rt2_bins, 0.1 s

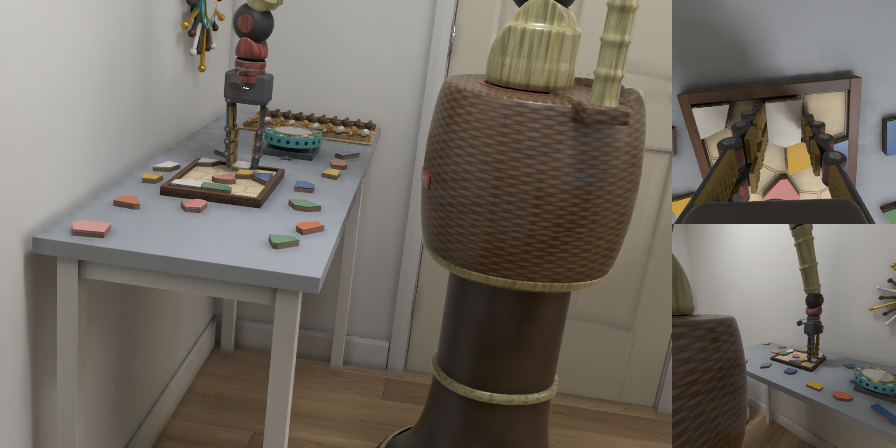R 536 -237 41, 0 0 -100, -95 30 0, 36. Base. Camera 601 1467 457, -15 -94 -30, -99 13 10

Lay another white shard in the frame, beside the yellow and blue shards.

0 128 128 127 128 128 128 166 128 128 128
